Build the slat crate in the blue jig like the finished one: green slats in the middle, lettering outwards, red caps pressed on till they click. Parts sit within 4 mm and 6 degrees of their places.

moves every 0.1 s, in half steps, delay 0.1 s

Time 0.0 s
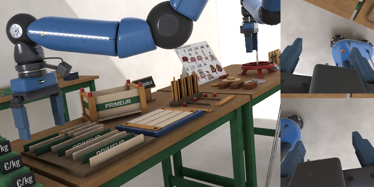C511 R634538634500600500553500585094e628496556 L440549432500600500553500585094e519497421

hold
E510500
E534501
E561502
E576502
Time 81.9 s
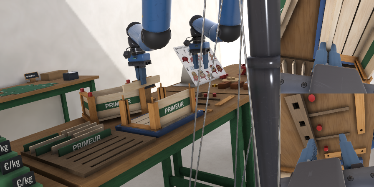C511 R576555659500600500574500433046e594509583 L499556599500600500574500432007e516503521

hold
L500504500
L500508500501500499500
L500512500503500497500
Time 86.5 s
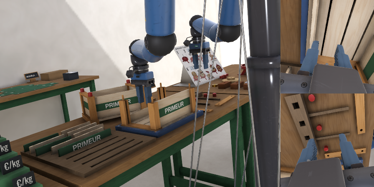C511 R576555659500600500574500433046e594509583 L500571580500600501574501432034e520510500

L491456409
L468472409497500500500
L444490418
L425506430
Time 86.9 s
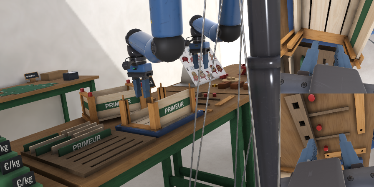C511 R576555659500600500574500433046e594509583 L496562561500600501573500432034e524511485

L411516444
L403524457
L402526464
L402526466
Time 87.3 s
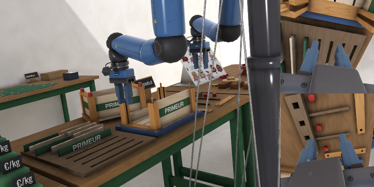C511 R576555659500600500574500433046e594509583 L476566549500600500574500432034e523511486

L403526468
L407526467
L423522471
L442514480
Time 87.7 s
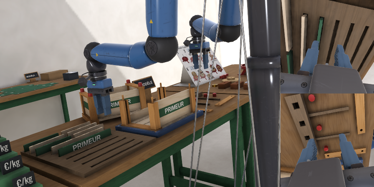C511 R576555659500600500574500433046e594509583 L458571543500600500573500432034e517511490

L465508489
L487504495
L499500499
hold
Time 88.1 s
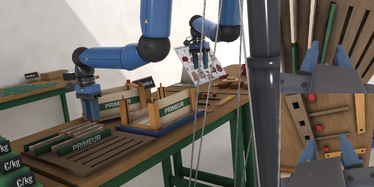C511 R576555659500600500574500433046e594509583 L449573540500600500573500432034e513510492

hold
L489518488
L477536475500502500500
L468548467
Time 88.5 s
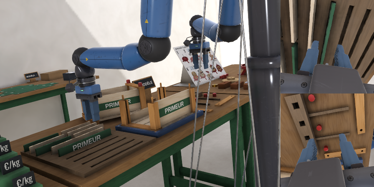C511 R576555659500600500574500433046e594509583 L449575539500600500573500432034e513510492

L467554465500500500487
L477550473
L489542486
L496538496
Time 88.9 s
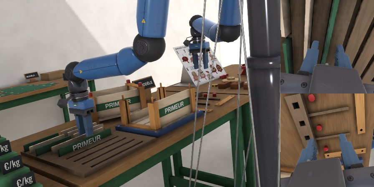C511 R576555659500600500574500433046e594509583 L442587532500600500573500432034e508509493

L500532500
L500518500
hold
hold
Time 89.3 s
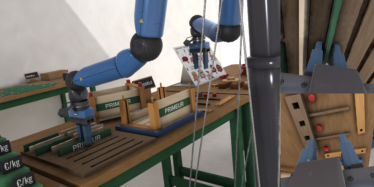C511 R576555659500600500574500433046e594509583 L442593532500600500573500432021e507509493

L500498500500500500479
hold
hold
hold
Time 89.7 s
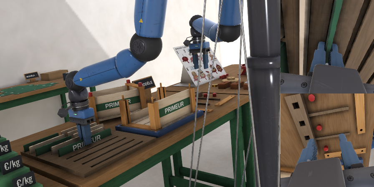C511 R576555659500600500574500433046e594509583 L442593532500600500573500432007e507509493

hold
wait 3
L503480500500498500500
L504456504500496500500
L511436512500484500500
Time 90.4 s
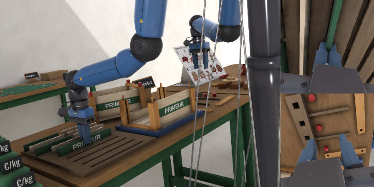C511 R576555659500600500574500433046e594509583 L442591532500600500574500432007e508509493

L516420520500472500500
L523408525500466500500
L525400529500460500500
L530402535500452497500
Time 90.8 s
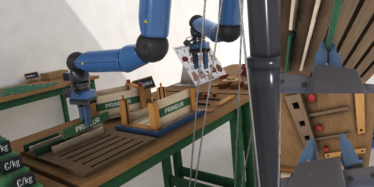C511 R576555659500600500574500433046e594509583 L446571537499600500587501450007e513510491

L534412539500446497500
L537436545500440500500
L541462549500434500500
L543482551501434499500
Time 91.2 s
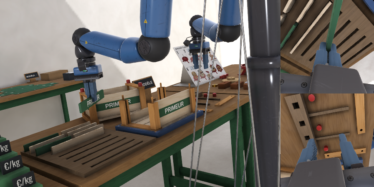C511 R576555659500600500574500433046e594509583 L454555546499600500600501491007e513510494

L541494549501434499500
L541498549501434499500
L541500549501432499500
L543500548500432500500
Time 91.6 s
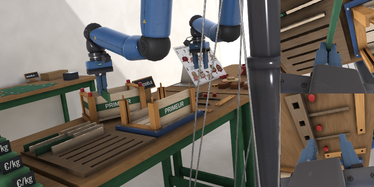C511 R576555659500600500574500433046e594509583 L463553557500600500591500541007e514510497

L543500548500434500500
L543500548501434499500
L541498549501432499500
L541498546500432500500
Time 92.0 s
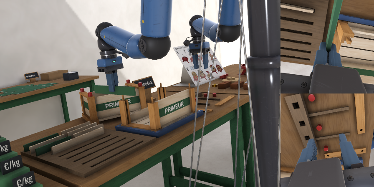C511 R576555659500600500574500433046e594509583 L473553568500600500559500581007e514509502

L541500546500434500500
L541500549501434499500
L541498549501434499500
L541498549500432500500
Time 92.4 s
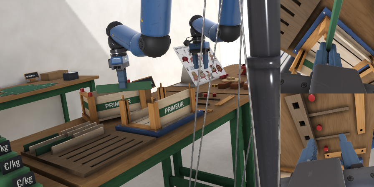C511 R576555659500600500574500433046e594509583 L482553579500600500511500599007e514507508

L543500548500432500500
L543500548503434500500
L543498548503434500500
L540498545500436500500
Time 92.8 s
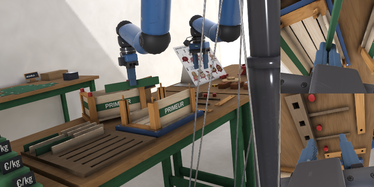C511 R576555659500600500574500433046e594509583 L491553590500600500460500592007e515505515

L534500542500442500500
L526508530500456500500
L517514517501474499500
L507510507501488499500
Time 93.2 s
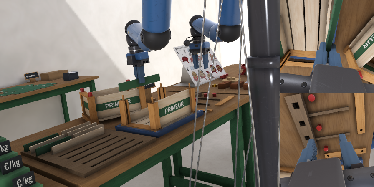C511 R576555660500600500574500433046e594509583 L498555598500600499429500570007e516503520

hold
hold
hold
L500504500499500501500
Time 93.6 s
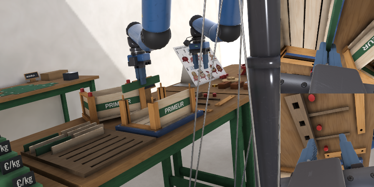C511 R576555659500600500574500433046e594509583 L499555598500600500427500568007e516503520

L500508500497500503500
L499512501
L499514499497500503500
L499516499
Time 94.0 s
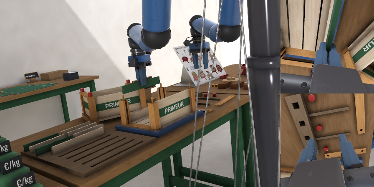C511 R576555659500600500574500433046e594509583 L499558598499600498427500568007e517502521

L500516500
L501516499
L501514499
L501510501499500501500
